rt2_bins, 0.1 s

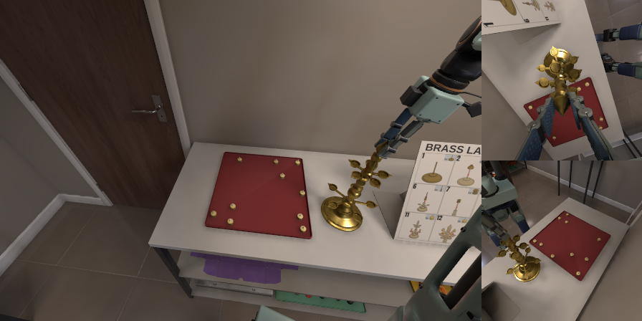R 554 -42 352, -1 18 -98, -100 -10 0, 30. Camera -5 167 727, 66 27 -70, 38 -93 0

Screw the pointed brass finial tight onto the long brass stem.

0 127 128 128 128 128 97 255
